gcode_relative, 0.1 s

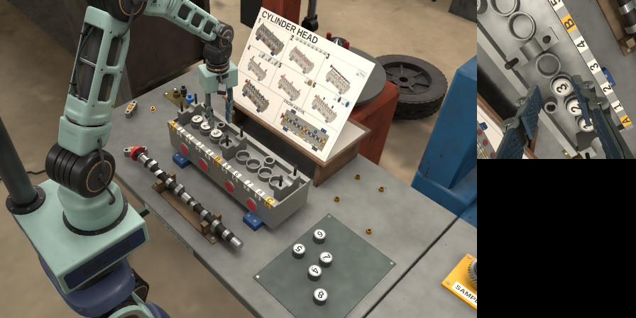R 488 100 218, 0 0 -100, -96 29 0, 44. Base. Camera -175 -737 1120, 47 53 -71, 75 -66 0

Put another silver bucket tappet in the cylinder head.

G91 G1 X-3.3 Y-20.3 Z6.2 A0.0 B-0.1 C-2.4 S43.9
